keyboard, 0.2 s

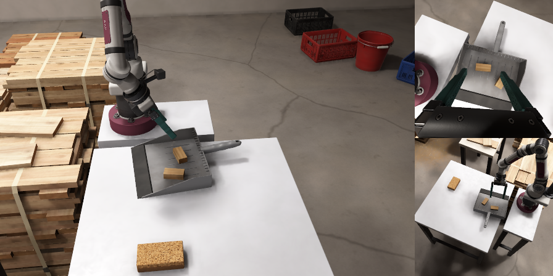R -119 667 954, 46 87 20, 40 0 -92, 80. Camera 801, 0 60 80, 100 0 0

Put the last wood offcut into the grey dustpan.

esc
